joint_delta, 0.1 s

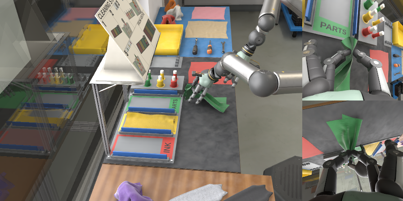R joints 127 11 -107 115 -58 -3 100, 515 81 167, 47 27 -84, -17 96 21, 0, tips 0 -10 145, 23 83 143, 0 3 147, -23 91 139. L joints 106 41 -109 107 -45 -21 -98, 683 112 111, 66 -27 -70, 17 -86 49, 2, tips 0 9 144, 23 -89 139, 0 -11 145, -23 -89 139. Torso joints 604. Base. Camera 339 1569 1097, 30 -76 -58, -94 -33 -7

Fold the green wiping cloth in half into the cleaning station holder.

R500501500501500500500500t500502499i500503498m500497498r500500500 L500500500500500500500498t500498499i500500500m500503499r500500500 B500500500
